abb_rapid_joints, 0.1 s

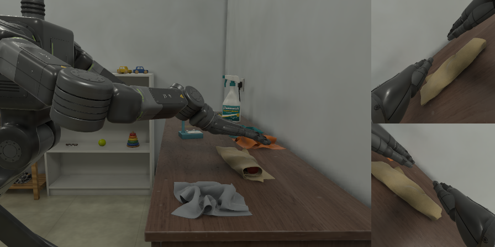R joints 69 40 -80 93 31 -48 56, 609 -139 855, 25 7 -97, 94 24 26, 30, tips 56 104 74, 27 143 97, 4 153 102, -18 145 98, -40 123 85. L joints 52 21 -61 94 11 -69 56, 587 43 849, 26 -4 -96, -96 11 -26, 30, tips 55 -104 75, 27 -144 97, 4 -153 102, -17 -145 97, -40 -123 85. Torso joints 277. Base. Camera 429 -964 1108, 5 98 -18, 100 -4 1
T_ROB_R: MoveAbsJ [68.5,40.0,-79.8,93.2,30.7,-47.5,55.7], vmax, fine, tool0;
T_ROB_R: g_MoveTo 29.5;
T_ROB_R: Set_thumb [55.7,103.7,74.3];
T_ROB_R: Set_index [26.8,143.5,97.0];
T_ROB_R: Set_middle [3.8,152.9,101.7];
T_ROB_R: Set_ring [-18.0,145.0,97.7];
T_ROB_R: Set_little [-39.8,122.6,85.3];
T_ROB_L: MoveAbsJ [52.4,21.2,-60.8,93.9,11.1,-68.9,55.8], vmax, fine, tool0;
T_ROB_L: g_MoveTo 29.7;
T_ROB_L: Set_thumb [55.4,-103.8,74.8];
T_ROB_L: Set_index [26.9,-143.9,96.7];
T_ROB_L: Set_middle [4.2,-153.2,102.1];
T_ROB_L: Set_ring [-17.1,-145.0,97.2];
T_ROB_L: Set_little [-39.9,-122.6,84.9];
Set_torso [277.0];
Set_base [0.0,0.0,0.0];

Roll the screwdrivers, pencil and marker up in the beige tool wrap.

T_ROB_R: MoveAbsJ [65.5,36.8,-80.0,87.3,21.7,-39.0,58.7], vmax, fine, tool0;
T_ROB_R: g_MoveTo 29.3;
T_ROB_R: Set_index [26.8,143.6,96.9];
T_ROB_R: Set_middle [3.9,152.9,101.7];
T_ROB_R: Set_ring [-18.1,145.1,97.6];
T_ROB_R: Set_little [-39.8,122.7,85.2];
T_ROB_L: MoveAbsJ [49.8,19.6,-61.5,88.4,3.1,-59.1,59.1], vmax, fine, tool0;
T_ROB_L: g_MoveTo 29.9;
T_ROB_L: Set_thumb [55.5,-104.3,75.2];
T_ROB_L: Set_index [27.0,-143.9,96.7];
T_ROB_L: Set_middle [4.2,-152.7,102.4];
T_ROB_L: Set_ring [-17.2,-144.9,97.4];
